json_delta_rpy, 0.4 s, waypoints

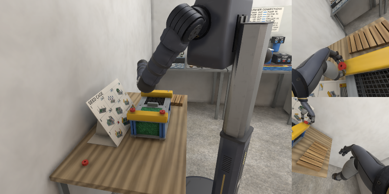R 359 -471 308, 28 8 -96, 91 29 29, 75, tips 14 2 125, 24 91 126, 7 92 125, -9 40 66, -21 39 59. L 553 -75 186, 0 0 -100, -71 70 0, 24, tips 15 -26 124, 24 -65 125, 6 -64 125, -10 -43 56, -22 -42 51. Base. Camera -290 829 647, 63 -67 -40, -74 -67 -3

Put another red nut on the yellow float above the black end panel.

{"right": {"position": {"x": 0.1, "y": 0.0, "z": 0.0}, "thumb": {"thumb_x": 0.1, "thumb_y": 0.1, "thumb_z": 0.0}, "index": {"index_x": 0.0, "index_y": 0.2, "index_z": 0.0}, "middle": {"middle_x": 0.0, "middle_y": 0.2, "middle_z": 0.0}, "ring": {"ring_x": 0.0, "ring_y": 0.0, "ring_z": 0.1}, "little": {"little_x": 0.2, "little_y": 0.0, "little_z": 0.0}}, "left": {"position": {"x": 0.3, "y": -0.5, "z": -0.1}, "rotation": {"roll": 0.2, "pitch": 0.0, "yaw": -32.2}, "grip": 0.09, "thumb": {"thumb_x": 0.1, "thumb_y": -11.8, "thumb_z": -2.8}, "index": {"index_x": -0.7, "index_y": 3.1, "index_z": -0.7}, "middle": {"middle_x": -0.1, "middle_y": 5.0, "middle_z": -1.9}, "ring": {"ring_x": -0.2, "ring_y": 0.6, "ring_z": 0.5}, "little": {"little_x": 0.3, "little_y": 0.0, "little_z": 0.0}}, "base": {"forward": 0.1, "left": 0.0, "turn_left": 0.0}}
